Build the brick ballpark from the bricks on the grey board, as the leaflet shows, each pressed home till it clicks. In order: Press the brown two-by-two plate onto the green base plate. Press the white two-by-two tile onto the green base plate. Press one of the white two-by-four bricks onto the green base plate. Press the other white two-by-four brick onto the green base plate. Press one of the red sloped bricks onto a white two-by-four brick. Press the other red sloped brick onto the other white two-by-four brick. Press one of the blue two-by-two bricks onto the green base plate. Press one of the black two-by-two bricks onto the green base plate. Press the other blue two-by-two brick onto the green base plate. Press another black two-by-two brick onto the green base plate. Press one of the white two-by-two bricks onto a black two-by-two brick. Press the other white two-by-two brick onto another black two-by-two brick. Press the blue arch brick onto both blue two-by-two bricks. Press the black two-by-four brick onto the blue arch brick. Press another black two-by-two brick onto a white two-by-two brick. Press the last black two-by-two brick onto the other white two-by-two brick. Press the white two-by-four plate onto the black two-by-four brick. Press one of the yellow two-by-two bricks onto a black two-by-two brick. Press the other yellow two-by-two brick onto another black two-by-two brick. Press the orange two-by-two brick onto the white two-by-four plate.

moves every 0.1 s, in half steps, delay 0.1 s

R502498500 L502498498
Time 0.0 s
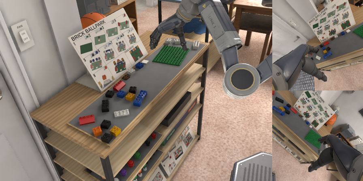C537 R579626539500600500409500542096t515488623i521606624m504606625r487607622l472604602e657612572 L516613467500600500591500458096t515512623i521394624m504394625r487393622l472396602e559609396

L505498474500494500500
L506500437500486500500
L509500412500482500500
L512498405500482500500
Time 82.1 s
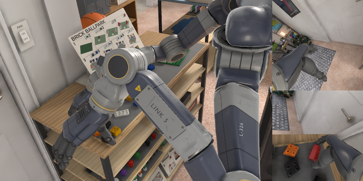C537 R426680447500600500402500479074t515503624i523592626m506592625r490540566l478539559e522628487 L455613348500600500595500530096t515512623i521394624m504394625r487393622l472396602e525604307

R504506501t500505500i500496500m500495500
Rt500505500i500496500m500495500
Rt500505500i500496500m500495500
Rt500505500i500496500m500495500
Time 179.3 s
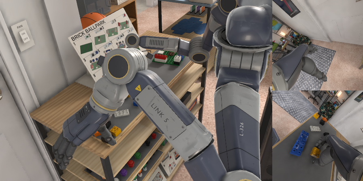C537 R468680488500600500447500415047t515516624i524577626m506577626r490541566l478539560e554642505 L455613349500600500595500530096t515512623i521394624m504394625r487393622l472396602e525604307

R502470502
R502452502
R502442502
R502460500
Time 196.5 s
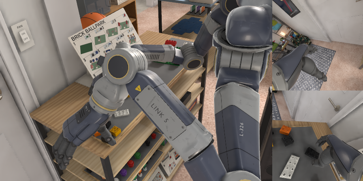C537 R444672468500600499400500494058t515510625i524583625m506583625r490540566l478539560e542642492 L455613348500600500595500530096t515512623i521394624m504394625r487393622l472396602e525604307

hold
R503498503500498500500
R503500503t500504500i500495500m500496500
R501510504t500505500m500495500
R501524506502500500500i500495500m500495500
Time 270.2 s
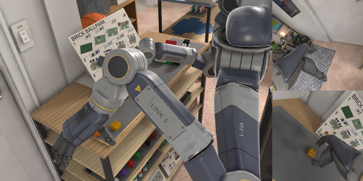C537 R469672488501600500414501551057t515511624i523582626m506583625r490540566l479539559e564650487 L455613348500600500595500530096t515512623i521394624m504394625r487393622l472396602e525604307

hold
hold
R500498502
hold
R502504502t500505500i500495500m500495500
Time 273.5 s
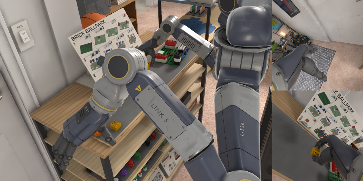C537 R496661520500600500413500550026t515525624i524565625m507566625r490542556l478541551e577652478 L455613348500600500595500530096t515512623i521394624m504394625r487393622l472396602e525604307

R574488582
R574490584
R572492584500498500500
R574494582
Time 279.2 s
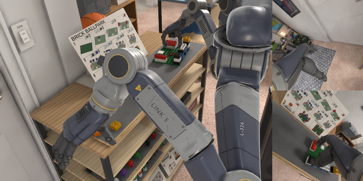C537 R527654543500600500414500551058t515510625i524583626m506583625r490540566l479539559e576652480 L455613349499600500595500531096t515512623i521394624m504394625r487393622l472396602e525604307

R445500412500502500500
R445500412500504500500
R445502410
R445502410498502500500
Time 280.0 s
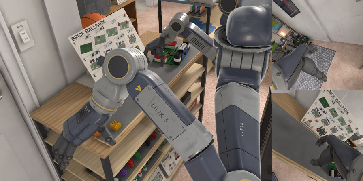C537 R501655503500600500416500554058t515510625i524583626m506583625r490540566l479539559e581652472 L455613348500600500595500530096t515512623i521394624m504394625r487393622l472396602e525604307

R444506412498502500500
R444508412498504500500e440494554
R445508412e428488553
R446508414
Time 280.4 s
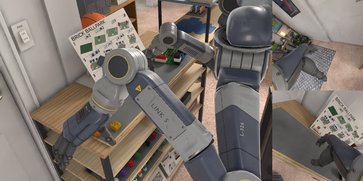C537 R488656483500600500417500556058t515510625i524583626m506583625r490540566l479539559e572652482 L455613348499600500595500531096t515512623i521394624m504394625r487393622l472396602e525604307

R445510410498502500500
R445512410498504500500
R445514412
R447516411498502502500
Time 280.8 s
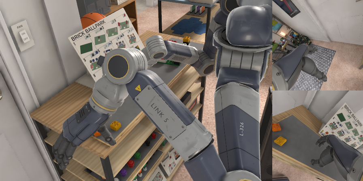C537 R476659464500600501418500558058t515510625i524583626m506583625r490540566l479539559e553647488 L455613349500600500595500530096t515512623i521394624m504394625r487393622l472396602e525604307

R448520415
R449524417
R455528426
R465534442
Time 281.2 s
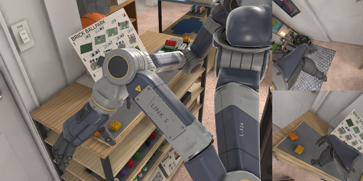C537 R464664444500600501419500559058t515510625i524583626m506583625r490540566l479539559e537641481 L455613348500600500595500531096t515512623i521394624m504394625r487393622l472396602e525604307

R477536462e477484480
R490534484
R498522498
R502510502
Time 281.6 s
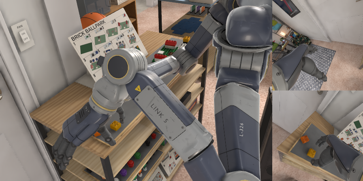C537 R458671435500600500419500559058t515510625i524583626m506583625r490540566l479539559e532637476 L455613348500600500595500531096t515512623i521394624m504394625r487393622l472396602e525604307

hold
hold
hold
hold
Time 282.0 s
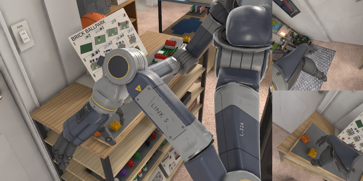C537 R458673435500600500419500559058t515510625i524583626m506583625r490540566l479539559e532638476 L455613348500600500595500530096t515512623i521394624m504394625r487393622l472396602e525604307

R503498503
hold
R503498503
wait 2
R501510504500502500500t500504500i500496500m500496500
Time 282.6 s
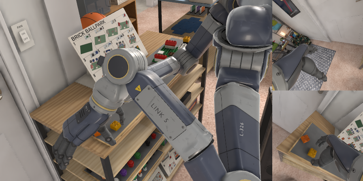C537 R458672435500600500419500559058t515510625i524583626m506583625r490540566l479539559e533638477 L455613348500600500595500530096t515512623i521394624m504394625r487393622l472396602e525604307

R499522506500502498500i500495500m500495500
R501530504t500504500i500495500m500495500
R502530502t499504500i500495500m500495500
R504524501t499504500i500494500m500495500
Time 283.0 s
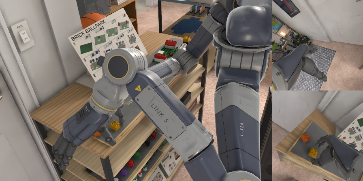C537 R457677436501600500420501559050t516514625i524578626m506578625r490540566l479539559e533638476 L455613348500600500595500530096t515512623i521394624m504394625r487393622l472396602e525604307

R502516502t500504500i500494500m500495500
Rt500505500i500494500m500495500
Rt500505500i500494500m500495500
Rt500505500i500494500m500495500
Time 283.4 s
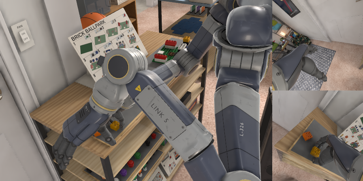C537 R457681436501600500420501559038t515519625i524571626m506572625r490540566l479539559e534639476 L455613348500600500595500530096t515512623i521394624m504394625r487393622l472396602e525604307

Rt500506500i500494500m500495500
Rt500506500i500494500m500495500
Rt500503499i499498499m500499500
Rt501511497i499494498m500496498r500500499l500501499
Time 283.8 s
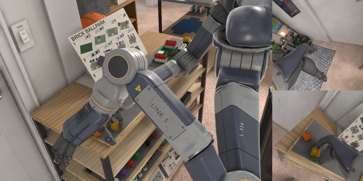C537 R457681436501600500420501559029t515523625i524566626m506567626r490540566l479539559e534639476 L455613348500600500595500530096t515512623i521394624m504394625r487393622l472396602e525604307

Rt502521494i498490497m500492497r500500497l501500497
Rt503527492i498487496m499489496l501500497
Rm499489496r500500497l501501497
R502494502i498486495r500500497l501500497
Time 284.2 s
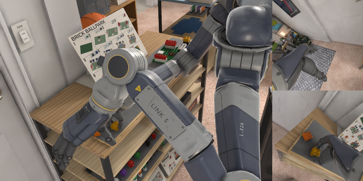C537 R457681436501600500420501559027t515525624i524565626m507566625r490540564l479539557e534639476 L455613348500600500595500530096t515512623i521394624m504394625r487393622l472396602e525604307

R502474502t502525492r500500497l500500498
R505452503i498486496m500489496r500500497l500500498
R515444519
R527448539500498500500r500501497l500501498
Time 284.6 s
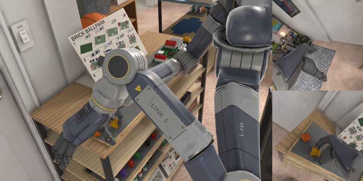C537 R458675436500600500419500559026t515525624i524565625m506566625r490540560l479539554e533638476 L455613348500600500595500530096t515512623i521394624m504394625r487393622l472396602e525604307

R544460560
R556470576500498500500e552528542
R560476585502498500500r499501498l500501499
R560482585502496500500
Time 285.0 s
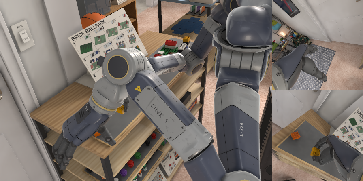C537 R466666448500600499419500558026t515525624i524565626m507566625r491541557l479540552e541643484 L455613348500600500595500530096t515512623i521394624m504394625r487393622l472396602e525604307

R560486585
R562486585500498500500
R562488585500498498500
R560490585502496498500
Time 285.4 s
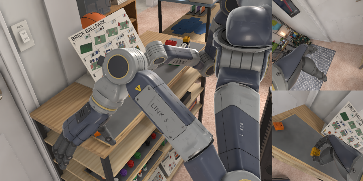C537 R479662466500600500417500556026t515525624i524565626m507566625r490542556l478541551e560649486 L455613348500600500595500530096t515512623i521394624m504394625r487393622l472396602e525604307

R560492587
R560492587500498500500
R560492585500498500500
R560494585502496500500
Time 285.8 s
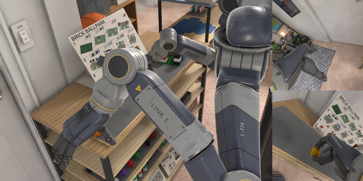C537 R491661485500600499416501555026t515525624i524565626m507566625r490542556l478541551e579652477 L455613348500600500595500530096t515512623i521394624m504394625r487393622l472396602e525604307

R560494587
R562496587500498500500
R562496587500498500500
R560496587502496500500
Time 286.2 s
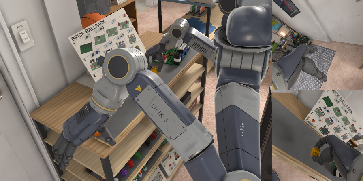C537 R504659504500600499415500553026t515525624i524565626m507566625r490542556l478541551e586651466 L455613348500600500595500530096t515512623i521394624m504394625r487393622l472396602e525604307

R560496585
R560498585
R562500587500498498500
R562500587500496498500
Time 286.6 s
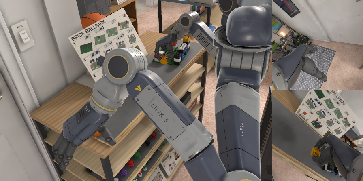C537 R517659522500600500414500551026t515525624i524565626m507566625r490542556l478541551e583651464 L455613348500600500595500530096t515512623i521394624m504394625r487393622l472396602e525604307

R560500583
R554502578
R548504567
R538506553
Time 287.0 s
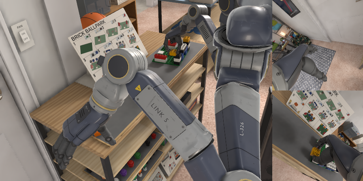C537 R530659540501600500413501550026t515525624i524565626m507566625r490542556l478541551e577652473 L455613349500600500595500530096t515512623i521394624m504394625r487393622l472396602e525604307

R526512533
R514516515m499488495r500501500l500501500
R505510505
hold
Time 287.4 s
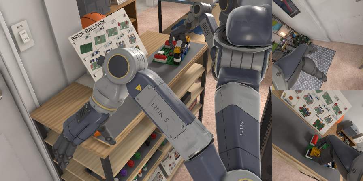C537 R535661548501600500413501550026t515525624i524565626m507566625r490542556l478542551e576652477 L455613349499600500595500530096t515512623i521394624m504394625r487393622l472396602e525604307

R502500500
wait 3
R502500500
R500500498
hold
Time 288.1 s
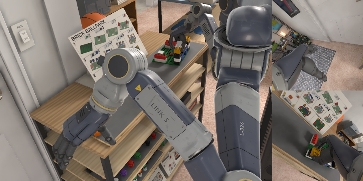C537 R535662548501600500413501550026t515525624i524565626m506566625r490543556l478542551e576652477 L455613349500600500595500530096t515512623i521394624m504394625r487393622l472396602e525604307

R502500500
hold
hold
R502506502500498502500
R502510502501496504500
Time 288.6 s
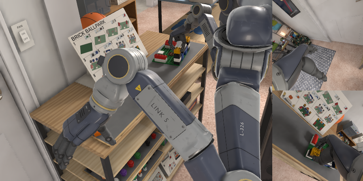C537 R535662548501600500413500550026t515525624i524565626m506566625r490543556l478542551e576652477 L455613349500600500595500530096t515512623i521394624m504394625r487393622l472396602e525604307

R502510502
R502508502
R502506500
R502506500
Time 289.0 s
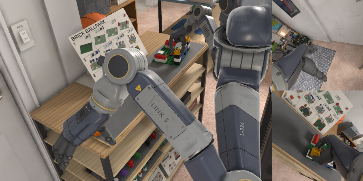C537 R535664548499600501412499548026t515525624i524565626m506566625r490543556l478542551e576652476 L455613349500600500595500530096t515512623i521394624m504394625r487393622l472396602e525604307

hold
R502506502498500500500
hold
hold
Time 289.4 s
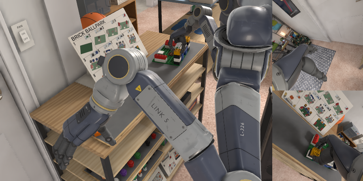C537 R535664548499600500412499548026t515525624i524565626m506566625r490543556l478542551e576652475 L455613348499600500595500530096t515512623i521394624m504394625r487393622l472396602e525604307

R502510500
R502516500
R502522502
R502524502
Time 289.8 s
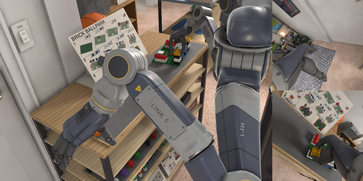C537 R535665548499600501412499548026t515524624i524565626m506566625r490543556l478542551e576652475 L455613348500600500595500530096t515512623i521394624m504394625r487393622l472396602e525604307

hold
R502522500
hold
hold
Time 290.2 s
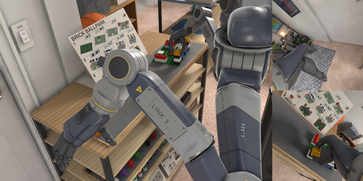C537 R535665548498600501413498548026t514524624i524564625m506565624r490543556l478542551e576652474 L455613348499600500595500531096t515512623i521394624m504394625r487393622l472396602e525604307

R504510499t502520495i499490497m500493498
R504502499t501507499i500497499m500497499
R502502502t500499500i500501500m500501500
R502502500t500498500i500502500m500502500
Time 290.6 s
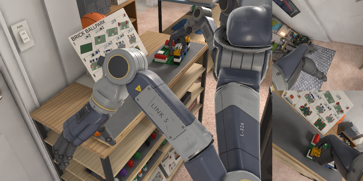C537 R535665549499600500412499548028t515523624i524565626m506566624r490543556l478542551e576652475 L455613349500600500595500530096t515512623i521394624m504394625r487393622l472396602e525604307

R504502499t500497500i500503500m500503500
R504500499t500496500i500504500m500504500
Rt500491500i500513500m500511501r500499502l501498503
Rt500494500r500498506l500499503
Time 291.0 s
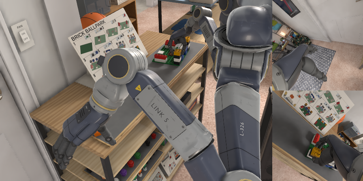C537 R535666548499600500412499548036t514519624i524569626m506570624r490543556l478542551e576652475 L455613349500600500595500530096t515512623i521394624m504394625r487393622l472396602e525604307

R502496502t501500500i500504500m500503501r500500505l500499504
R502476502t501496500i500505500m500506500r500500502
R500458498r500500502l501498504
R488458484500492500500r500500502
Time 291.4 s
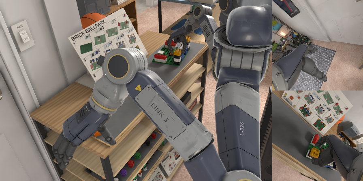C537 R535662548499600500413499548051t515514624i524580626m506580625r490542561l478541556e576652476 L455613349500600500595500530096t515512623i521394624m504394625r487393622l472396602e525604307

R474468465500486500500r500500502l501499503
R456478442500482500500r500500502
R442486425500480500500
R437490418500480500500
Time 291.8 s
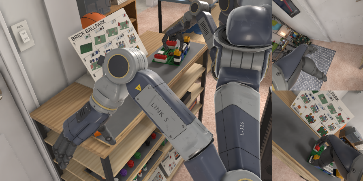C537 R527656539499600500408499539057t515511624i524582626m506583625r490541564l479539559e576652477 L455613349499600500595500530096t515512623i521394624m504394625r487393622l472396602e525604307

R436492416498482500500r500499501
R436494416498482500500
R436496416500480500500r500499501
R434498416500480502500
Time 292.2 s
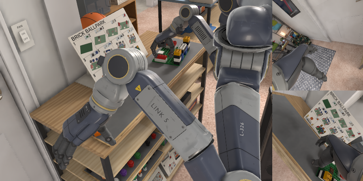C537 R513654520500600500403500525057t515511624i524582626m506583625r490540566l479539559e578652474 L455613348500600500595500530096t515512623i521394624m504394625r487393622l472396602e525604307

R435498418500482502500
R437500418498482500500
R436500416498480500500
R436502416500480502500e481498535
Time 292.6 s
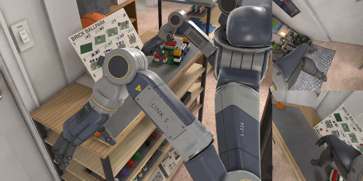C537 R498654502500600500401500511057t515511624i524582626m506583625r490540566l479539559e577652476 L455613348499600500595500530096t515512623i521394624m504394625r487393622l472396602e525604307

R435502418500480502500e474496539
R437502420498482500500e462494539
R436504416498480502500
R437506418500480502500
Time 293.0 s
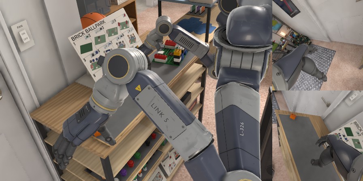C537 R483655483500600500400500496057t515511624i524582626m506583625r490540566l479539559e571651484 L455613349499600500595500530096t515512623i521394624m504394625r487393622l472396602e525604307

R435506418498482502500
R435506418498482500500
R437508418500480500500
R437510418498480502500
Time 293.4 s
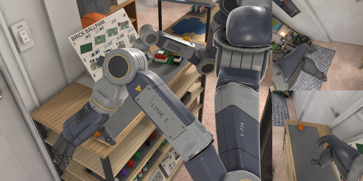C537 R468656465500600500402500481057t515511624i524582626m506583625r490540566l479539559e558648490 L455613348499600500595500530096t515512623i521394624m504394625r487393622l472396602e525604307

R437512418498482502500
R435516418498482502500
R435518420498482502500
R438522424498486502500
